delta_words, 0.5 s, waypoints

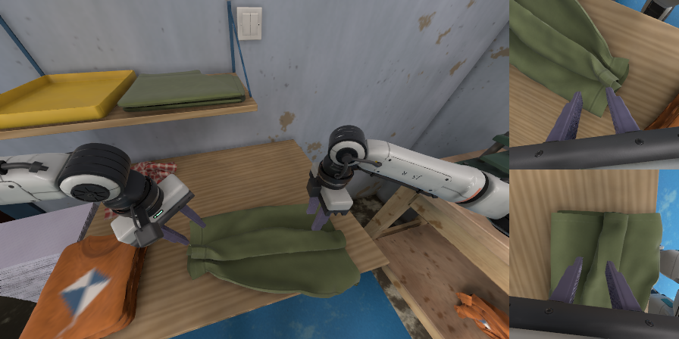R 174 444 266, 0 100 1, 5 1 -100, 42. L -157 406 207, 19 97 18, -66 26 -71, 43. Base. Head -6 43. Camera 1376, 0 68 73, 100 0 0

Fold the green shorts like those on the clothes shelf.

R right 15 down 16 near 4 cw 1 L right 60 down 31 away 24 tipnear 10 ccw 32 tipleft 2
